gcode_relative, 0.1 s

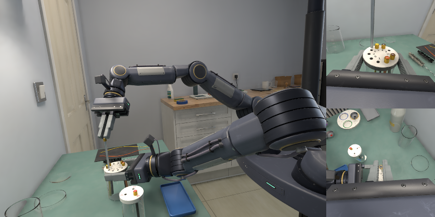R 712 -7 217, 28 61 -74, 91 -41 0, 9. L 696 -21 88, 89 -42 -16, -42 -91 0, 74. Camera 641 574 391, -19 -96 -19, -97 21 -8

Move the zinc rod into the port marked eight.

T1 G91 G1 X1.2 Y-0.8 Z-2.0 A0.0 B0.0 C0.0 S0.0
T2 G91 G1 X0.0 Y0.0 Z0.0 A0.0 B0.0 C0.0 S64.6
